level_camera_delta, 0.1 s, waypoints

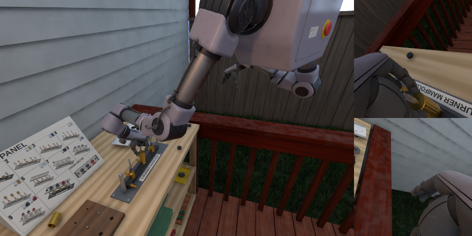R 313 400 1112, 0 100 0, -64 0 77, 96, tips 15 -12 123, 26 105 124, 5 106 125, -16 106 122, -40 102 103. L -204 587 714, -1 100 1, -81 0 -59, 13, tips 17 -27 124, 22 -64 125, 5 -45 63, -12 -43 56, -28 -40 51. Base. Camera 686, -2 49 87, 100 4 0

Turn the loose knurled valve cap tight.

R501500500499500500500 L502500500500516499487t504469488i498528487m500501501r500501500l500501501 B500499500
